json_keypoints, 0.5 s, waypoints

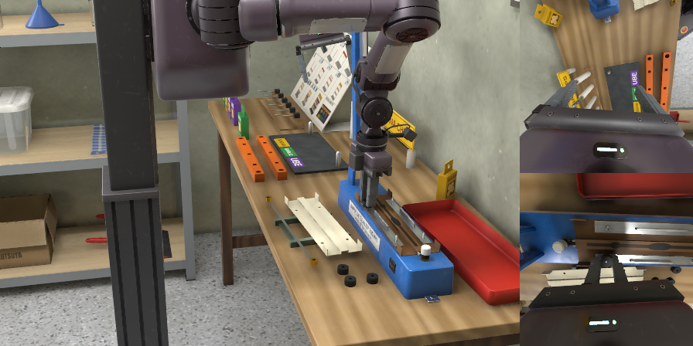R 403 -50 83, -1 0 -100, 12 -99 0, 20. L 411 304 280, 19 -11 -98, -94 27 -21, 110. Base. Camera -105 -1372 726, 18 91 -38, 98 -20 -1
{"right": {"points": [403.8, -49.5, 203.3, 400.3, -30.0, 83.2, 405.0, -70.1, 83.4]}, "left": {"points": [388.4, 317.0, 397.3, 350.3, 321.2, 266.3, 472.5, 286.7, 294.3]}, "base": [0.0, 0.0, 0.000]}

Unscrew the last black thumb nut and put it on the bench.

{"right": {"points": [403.7, -50.7, 203.6, 393.6, -48.3, 83.6, 413.1, -53.8, 83.6]}, "left": {"points": [388.6, 317.1, 397.4, 350.7, 321.2, 266.4, 472.8, 286.7, 294.4]}, "base": [-0.2, 0.0, 0.000]}
